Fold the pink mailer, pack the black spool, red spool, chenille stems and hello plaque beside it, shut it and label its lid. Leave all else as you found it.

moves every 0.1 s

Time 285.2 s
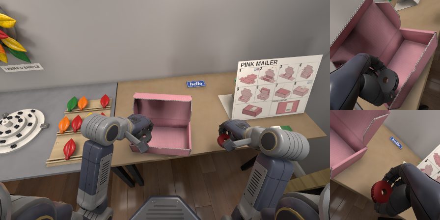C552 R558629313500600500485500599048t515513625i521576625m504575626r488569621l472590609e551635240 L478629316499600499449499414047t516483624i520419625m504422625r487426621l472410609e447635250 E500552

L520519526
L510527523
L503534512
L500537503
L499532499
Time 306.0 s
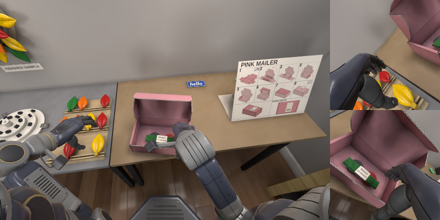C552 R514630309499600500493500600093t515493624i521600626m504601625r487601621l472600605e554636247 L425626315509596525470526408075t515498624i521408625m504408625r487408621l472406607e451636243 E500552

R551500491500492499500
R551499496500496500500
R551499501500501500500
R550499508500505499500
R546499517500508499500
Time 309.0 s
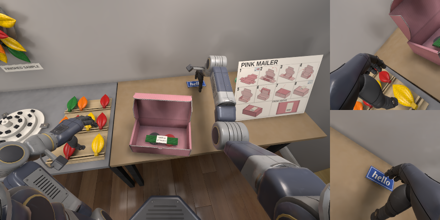C552 R546640407500600502496498600093t515493624i521600626m504601625r487601621l472600605e552605305 L425626314509596525470526408075t515498624i521408625m504408625r487408621l472406607e451636242 E500552

R501500500500500500500 B522476517
B529469521
B529469520
B522476516
B511488509
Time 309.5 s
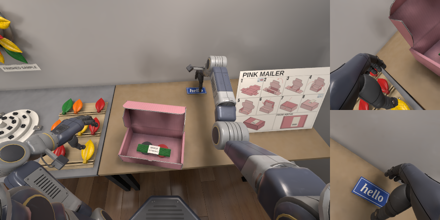C552 R545641407499600501496499600093t515493624i521600626m504601625r487601621l472600605e549605303 L424626314508597524469526408075t515498624i521408625m504408625r487408621l472406607e448635240 E500552

hold
hold
L498499498500500500500
hold
hold
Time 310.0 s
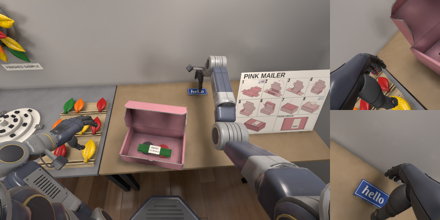C552 R546639408500600502496498600093t515493624i521600626m504601625r487601621l472600605e552605305 L425626315508597525470526408075t515498624i521408625m504408625r487408621l472406607e451636243 E500552

L502500500
hold
hold
hold
R501512501t500504500i500498500m500497500r500497500l500498501
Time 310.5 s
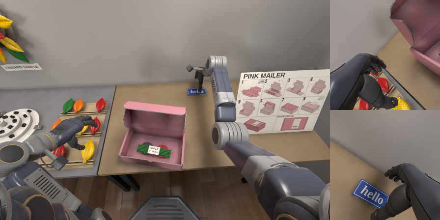C552 R546640407500600501496499600093t515493624i521600626m504601625r487601621l472600605e551605305 L425626314508597525469526408075t515498624i521408625m504408625r487408621l472406607e451636242 E500552

R502524503t500506500i500496500m500494500r500495500l500496502
R502528502t500506500i500496500r500494500l500496502
R502526501501501500500t500506500i500496499m500494500r500494500l500496502
R501523500t500506500i500496499m500495500r500494500l500496502
R500519499t500506500i500496500m500495500r500494500l500496502
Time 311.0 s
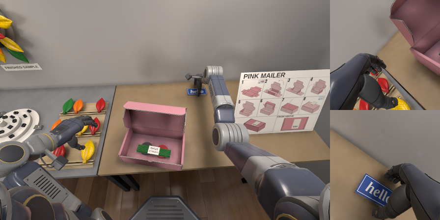C552 R547654409500600502496498600077t515501624i520594625m504593625r488593621l472594608e552606304 L425626314508597525469526408075t515498624i521408625m504408625r487408621l472406607e450636242 E500552

R500510499t500506500i501494500m500495500r500494500l500496501
R500503498t500506500i501493500m500495500r500495500l500496501
Rm500495500r500495500l500495500
R500501499t500506500i500494500m500495500r500495500l500498500
Rt500506500i500494500m500495500r500495500l499501499
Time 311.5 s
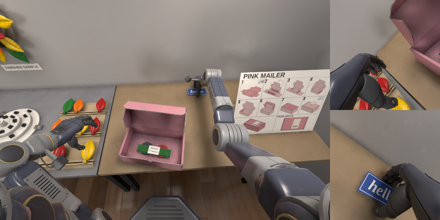C552 R547656409500600502496498600065t515506624i521585625m504585625r488585621l473583611e552606304 L425626314508597525470526408075t515498624i521408625m504408625r487408621l472406607e451636242 E500552

Rt500506500i500494500m500495500r500495500l499503498
Rt500506500i500494500m500495500r500495500l499504498
Rt500506500i500495500m500495500r500495500l499504498
Rt500507500i500495500m500495500r500495500l499508498
Ri500496500m500495500r500495500
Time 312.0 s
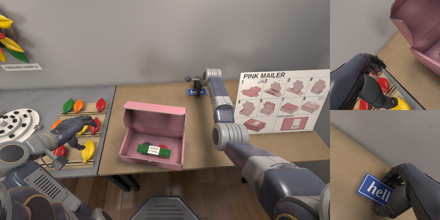C552 R547656409500600502497498600054t514509624i521577625m504578625r488577621l473584611e552606304 L425626314508597525469526408075t515498624i521408625m504408625r487408621l472406607e451636242 E500552

Rt501502500i500501500m500495500r500495500
Rt501504500i499500500m499500500
Rt501510500i500497500r500499500
Rt501516499i500494499m500499499
Rt501517499i500494499m500497499r500499500
Ri500494499
Ri500493499
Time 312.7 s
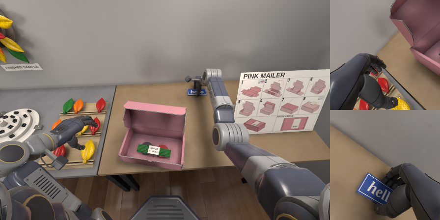C552 R547656409500600502496498600051t515510624i521576625m504576625r487575622l472590609e552606304 L425626314508597525470526408075t515498624i521408625m504408625r487408621l472406607e451636242 E500552

R500499499
R500488499
R500474499t500515499m501496500
R500464499
R500461499
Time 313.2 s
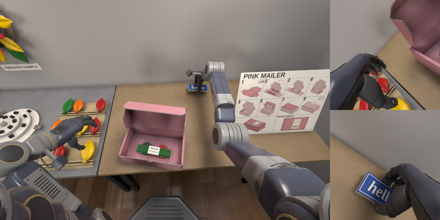C552 R547645409500600502497498600051t515511624i521576625m504577626r487575622l472590609e551606304 L425626314508597525469526408075t515498624i521408625m504408625r487408621l472406607e450636242 E500552

R500466499
R500474499
R500486499
hold
R501499498
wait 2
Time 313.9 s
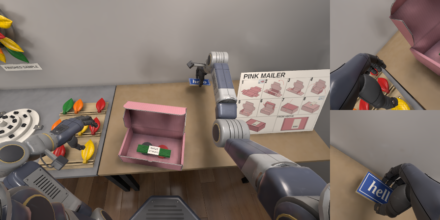C552 R547636409500600502496498600051t515511624i522576625m504577626r487574622l472590609e551603306 L425626314508597525469526408075t515498624i521408625m504408625r487408621l472406607e451636242 E500552

hold
hold
B497503498
Ri499492499m499495498r501498499 B490511492
R499498498 B479521484
B470531477
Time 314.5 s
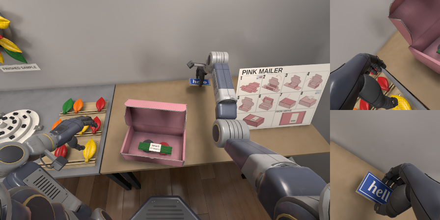C552 R546637408500600501496499600050t515511624i521576625m504577625r488573621l472590609e550603304 L424626313508597524469525408075t515498624i521408625m504408625r487408621l472406607e449635240 E500552

B463538473
Rr500501501 B461541472
B463538473
B469532477
Rm501495499r500499500 B478523483
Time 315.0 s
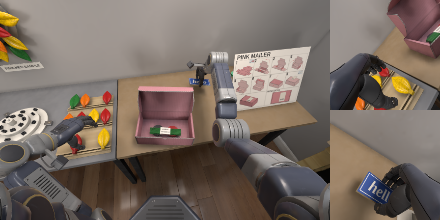C551 R547635409500600502496498600050t515511624i521577625m503577625r488574622l472590609e553603309 L425626315509597525470526408075t515498624i521408625m504408625r487408621l472406607e453636244 E500552

B488513490
hold
hold
hold
hold
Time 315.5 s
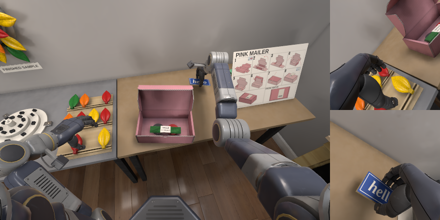C552 R546636409500600502497498600050t515511624i521577625m504577625r488573622l472590609e551603305 L424626314508597524469526408075t515498624i521408625m504408625r487408621l472406607e450635241 E500552

hold
hold
hold
hold
hold
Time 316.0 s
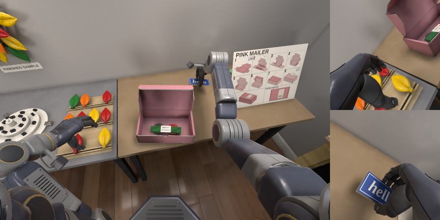C552 R547636409500600502496498600050t515511624i521577625m504577625r488573622l472590609e551603306 L425626314508597524470526408075t515498624i521408625m504408625r487408621l472406607e450636242 E500552

hold
R505496485
R511493470500499500500
R516491459499498500500
R519489453499498500500
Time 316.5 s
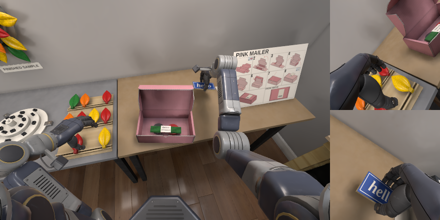C552 R552633396500600502495498600050t515511624i521577625m504577625r488573622l472590609e553612299 L425626314508597524469526408075t515498624i521408625m504408625r487408621l472406607e450636242 E500552

R519489450499498500500
R517490448498498500500
R514491447498498500500
R511493446
R506496445
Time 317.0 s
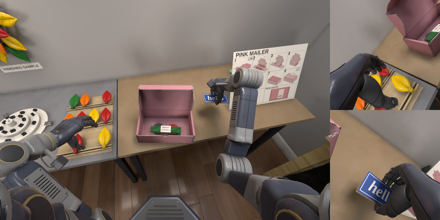C552 R560628367500600501492499600050t515511624i521577625m504577625r488573622l472590609e556624284 L425626314508597524469526408075t515498624i521408625m504408625r487408621l472406607e450636242 E500552

R502498445
R500499445
R499500444
R496500444
R491500446
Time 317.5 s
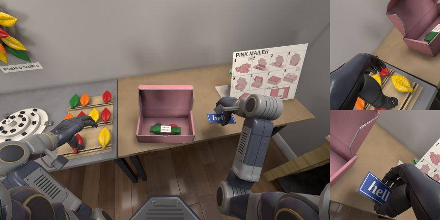C552 R559628338500600501492499600050t515511624i521577625m504577625r488573622l472590609e554633264 L425626314508597524469526408075t515498624i521408625m504408625r487408621l472406607e450636242 E500552

R478500454499501500500
R464500464499503500500
R454501477499503501500
R449501488499503501500
R448500496500503500500
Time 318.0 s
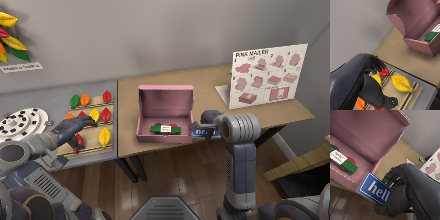C552 R537629324500600500497500600050t515511624i521577625m504577625r488573622l472590609e553635249 L425626315508597524470526408075t515498624i521408625m504408625r487408621l472406607e450636243 E500552

R449500501500502500500
R450499506
R451499509
R452499511
R455501514
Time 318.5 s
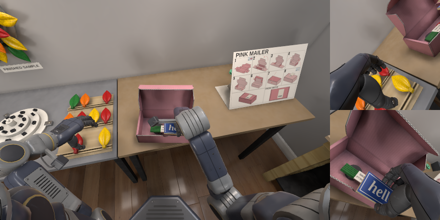C552 R510629328500600500499500600050t515511624i521577625m504577625r488573622l472590609e548634261 L425626315508597525469526408075t515498624i521408625m504408625r487408621l472406607e451636242 E500552

R465507522
R476514529
R487523525
R495530517
R500531508
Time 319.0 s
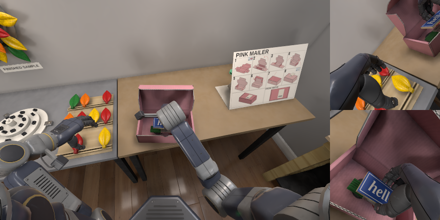C552 R500640340500600500499500600050t515511624i521577625m504577625r488573622l472590609e545632267 L425626314508597524469526408075t515498624i521408625m504408625r487408621l472406607e451636242 E500552

R501526501
R502521499
R502516499
R501508499
R501505498t501513498i500493499r499499500
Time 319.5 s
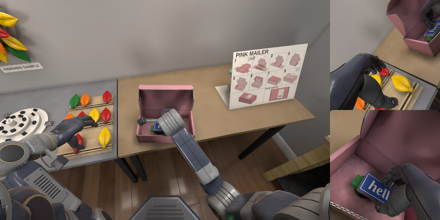C552 R500648341500600501499499600045t515515624i521574625m504576625r488573622l472590609e547633262 L425626315508597525470526408075t515498624i521408625m504408625r487408621l472406607e451636243 E500552

hold
hold
Rt501509499i500495499r500499500 Lt500495500i500505500m500504500r500505500l500504501
Rt500503500i500498500m500498500r501500500 Lt500488500i500513500m500512500r500512500l500511502
Rt500499500i500501500m500501500r500501500l500501500 Lt500495500i500502500m500504500r500506500l500507501
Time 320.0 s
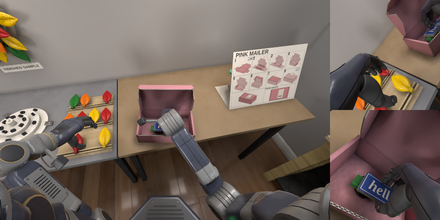C552 R500648341500600501499499600046t515515624i521574625m504577625r488572622l472590609e547633262 L425626315508597525470526408060t515491624i521416625m504416625r487416621l472414609e451636243 E500552

Rt500498500i500502500m500502500r500503500l500502499 Lt500489500i500506500m500503500r500505500l500505500
Rt500496500i500504500m500504500r500505500l500504499 Lt499498500i500504500m500503500r500503500l500502500
Rt500495500i500505500m500505500r500505500l500505498 Lt499496500i500505500m500505500l500503500
Rt500491500i500512500m500510500r500515500l500508497 Lt499500500i500501500m500501500
Rl500505498 Lt501483497i500508499m500503499
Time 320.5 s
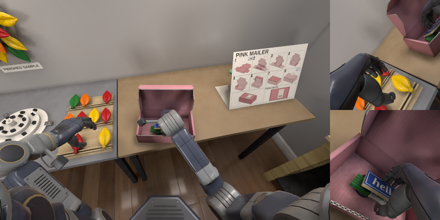C552 R500649340500600500499500600062t515507624i521584625m504585625r488583622l473597606e547634261 L425626314508597525469526408052t515486624i521419625m504418625r487420621l472418609e451636242 E500552

Ri500508500m500506500l500502499 Lt500499500i500501500m500502500
Rl500498501 Lt501490499i500506500m500505500
Rl500496502 Lt500508501i500497500m500500501
Rl500495502 Li500498500
Rl500496502
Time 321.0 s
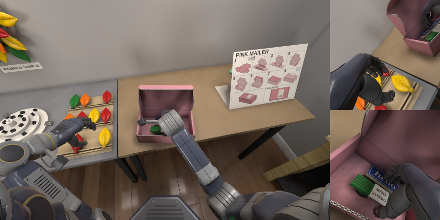C552 R500649340500600500499500600070t515504624i521589625m504589625r488589622l473593608e547633261 L425626314508597525470526408048t515484624i521422625m504421626r487420621l472418609e451636242 E500552

hold
hold
hold
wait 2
R501497499
R501485499
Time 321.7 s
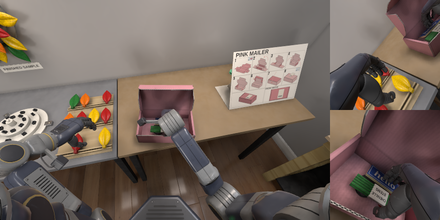C552 R500648340500600500499500600070t515504624i521589625m504589625r488589622l473590609e547633262 L425626314508597525470526408050t515485624i521421625m504420626r487420621l472418609e451636242 E500552

R501472498
R502463494
R505462487
R512471473500499500500
R522483463500496500500 L502498499
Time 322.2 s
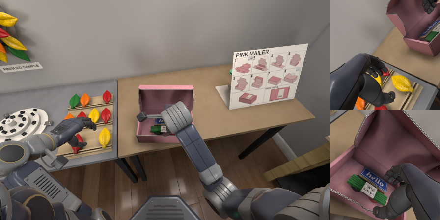C552 R503632334500600500498500600070t515504624i521589625m504589625r488589622l473590609e545632266 L425626314508597524470526408050t515485624i521421625m504420626r487420621l472418609e451636242 E500552

R535492468500491500500 L509488504498499497500
R544496479499486500500 L517478510495499495500
R548498488499483500500 L524470515492499493500
R548498494500483500500 L527465518491498492500
R544498501500484501500 L528466520492498493500e479488548
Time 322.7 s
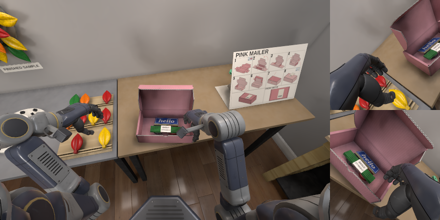C552 R528629324499600500470500595070t515504624i521589625m504589625r488589622l473590609e552635252 L436612322519597513474518405050t515485624i521421625m504420626r487420621l472418609e442634259 E500552

R539498506500485503500 L528469521493498495500e471485538
R536499514499485505500 L528472524493497498500e466482534
R534498523498485506500 L530474528494497501500e468476538
R533498530498484508500 L533476532494497504500e476470543
R531499534498484509500 L535478535494496506500e486465546
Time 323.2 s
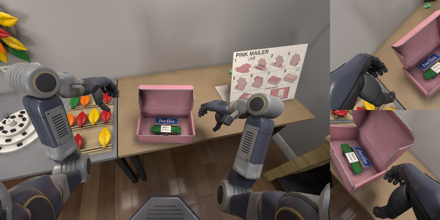C552 R546628336487599495444497583070t515504624i521589625m504589625r488589622l473590609e555633264 L452598337517599501480505402050t515485624i521421625m504420626r487420621l472418609e426621281 E500552

R523502536497485508500 L535479536495497507500e495462545
R514507536497484506500 L535479535496497508500e503460543
R503512536496484504500 L535479534496497508500e505455541
R494517536496483502500 L535480534496497507500e502450537
R487520535496483500500 L536485530497498506500e503450530
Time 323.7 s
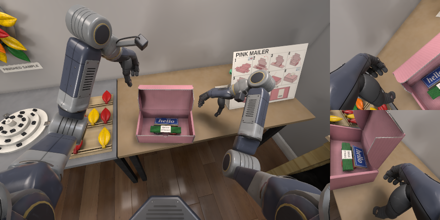C552 R549634356482597482421497561070t515504624i521589625m504589625r488589622l473590609e561623285 L470587357502600492486492401050t515485624i521421625m504420626r487420621l472418609e425597305 E500552

R482522533496484499500 L539491524497498504500e512459523
R475522522497488499500 L541497517498499502500e522475516
R467523507499494499500 L543503511e527490510
R466520497 L543506507e528495507
R472514494 L542507505
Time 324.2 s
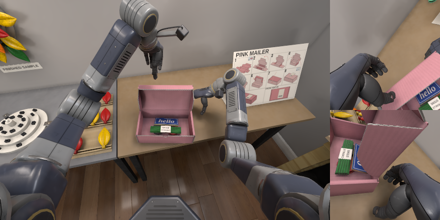C552 R534646363487596476413500549070t515504624i521589625m504589625r488589622l473590609e558617293 L493588365498599489487489401050t515485624i521421625m504420626r487420621l472418609e437584313 E500552

R483508496 L541507505
R493504498500500500500 L541508506
L534511505
R500499499 L523515502
L512512499
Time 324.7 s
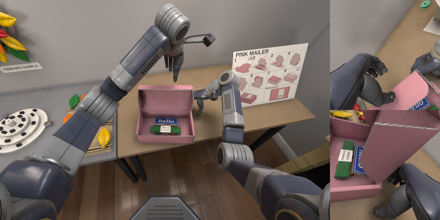C552 R531647362487596476413500549070t515504624i521589625m504589625r488589622l473590609e556619291 L510594368498599489487489401050t515485624i521421625m504420626r487420621l472418609e450582314 E500552

hold
hold
hold
R500500498t500503500i500498500m500499500r500499500l499500500 L499501498
R499500493t500507500i500494500m500495500r500495500l500496500 L499509494
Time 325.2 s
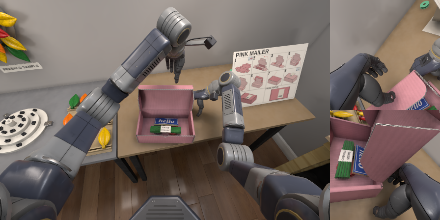C552 R531647362487596476413500549068t515505624i521588625m504588625r488589622l473589609e556619291 L511596368499599489487489401050t515485624i521421625m504420626r487420621l472418609e451583314 E500552

R498499488l500496500 L498516489
R498498491t500506500i500494500m500495500r500495500l500498500 L498514483
Rt500505500i500495500m500495500r500495500l499501499 L498509480e493510496
R499499499t500501500i500499500m500499500r500495500l499500498 L499507480
Rt501511500i500495500m500497500l499499498 L499507480
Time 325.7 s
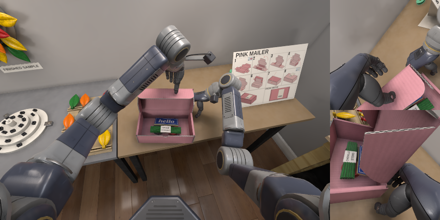C552 R531647359487596476413500549053t515513624i521581625m504582625r488581622l473582611e556621289 L511602359499599490487489401049t516485624i521421625m504420626r487420621l472418609e448590312 E500552

Rt500501500i500499500l499505498 L499506480
Rt501510500i500494500m500496500l499500499 L499505480t499501500
Rt500496500i500501500m500499500 L499507480
L500511481
L500513483
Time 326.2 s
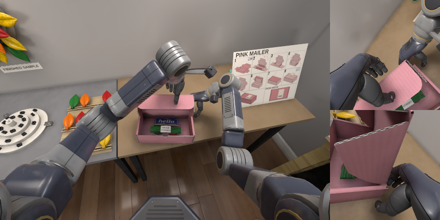C552 R531647359487596476413500549049t515516624i521579625m504579625r488580622l472582609e556621289 L511607349499599489487489401050t515486624i521421625m504420626r487420621l472418609e446596309 E500552

L500514485
L499515486501500500500
L499515486502500500500
L499516486503500500500
L499517487504500500500e491513491
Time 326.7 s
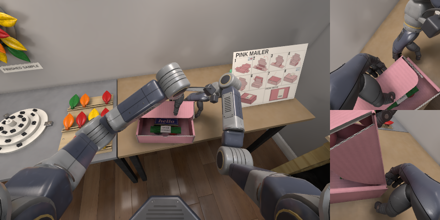C552 R531647359487596476413500549050t515514624i521579625m504579625r488580622l472582609e556621289 L511615342499600493487493401051t515486624i521420625m504420626r487420621l472418609e444604304 E500552

L499519488508500499500
L499520489512500498500
L499520489514500498500t500499501i501501501
L499518491514500498500
L500511495509501499500
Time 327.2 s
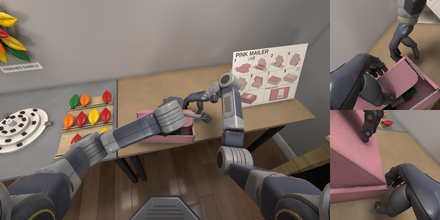C552 R531647359487596476413500549050t515514624i521579625m504579625r488580622l472582609e556621289 L511624337502599515487515402053t515488625i521420626m504420626r487420621l472418609e438614295 E500552

Lt500495499i500502499m500502499r500506500l500506500
L500502500500500500500t500491499i499504499m500503499
hold
Li500504500r500503500
Lt501494499
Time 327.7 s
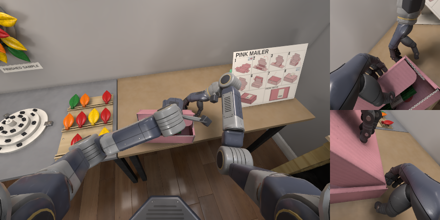C552 R531647359487596476413500549050t515514624i521579625m504579625r488580622l472582609e556621289 L511625337502599516487516402049t515485624i521421625m504422625r487426622l472424609e437615294 E500552

L500501499500500500500r500501500
L500503496503500500500
L501506492506500499500t501496500i500503500
L501509490508500499500t501498500i500502500
L500511491509500499500t501499500m500501500
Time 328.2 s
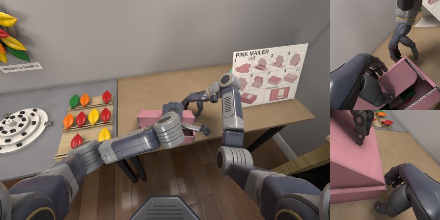C552 R531647359487596476413500549050t515514624i521579625m504579625r488580622l472582609e556621289 L511627335503597526488526404050t515486624i521420625m504421625r487426622l472424609e436618290 E500552

L500511491510500499500t501499500
L500512492510500498500i500502500e489509485
L500512493510500498500t501498500i500502500r500501500
L500512493510500499500t501496500i500503500
L500509495507500499500t501493500i500504500m501503500
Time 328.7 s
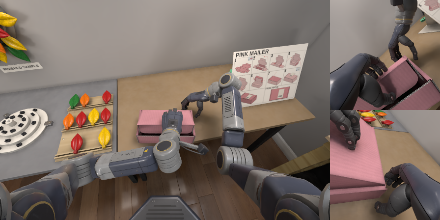C552 R531647359487596476413500549050t515514624i521579625m504579625r488580622l472582609e556621289 L511632332505590544488544411053t515488624i521419626m503420625r487425622l472424609e431622282 E500552

Lt501491500i500505500
hold
L500501499
Lt500496499i500503499
Lt500498500m500502500
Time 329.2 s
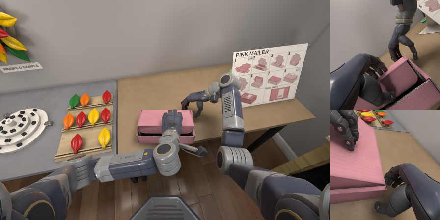C552 R531647359487596476413500549050t515514624i521579625m504579625r488580622l472582609e556621289 L511633332506589545489545412050t515486625i521420625m504420626r487425622l472424609e430623280 E500552

L500500498495500501500t500499500i500502500r500501500
L500499495489500502500
L500500494485500503500
L500502495484500503500t500494499i500504500m500505499
L500504497484500502500t500492499i500505500r500502500
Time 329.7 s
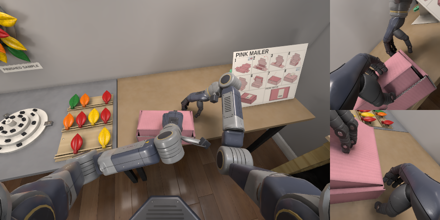C552 R531647359487596476413500549050t515514624i521579625m504579625r488580622l472582609e556621289 L511633329503597524488524404052t515487625i521420626m504418626r487426622l472424609e434622283 E500552

L500505497485500502500t500491499i500505499m500506499
L500507497485500502500l500501500e506493510
L500508498485500502500r500501500e505493510
L499508499488500502500t500497500i500502500m500505500l500502500
L500508499491500501500t499500500i500499500m500501500r500498500l500498500
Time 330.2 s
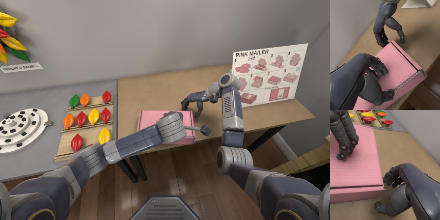C552 R531648359487596476413500549050t515514624i521579625m504579625r488580622l472582609e556621289 L511637328500600499487499401041t515480624i521424625m504423625r487428622l472425609e438620288 E500552

L500506498494500501500t500506500i500496500m500498500r500493500l500493500
hold
Li500496501
Lm501498501
Li500497501
L500500500500500500500
Li500496501
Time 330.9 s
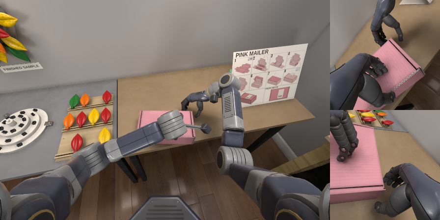C552 R531647360487596476413500549050t515514624i521579625m504579625r488580622l472582609e556621289 L511638327499600495487495401049t515486624i521422625m504420625r487421622l472418609e439619289 E500552

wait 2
Li500496500
Lm499500500
L499503500
R499500499 L498504501
L498504501i501496500
hold
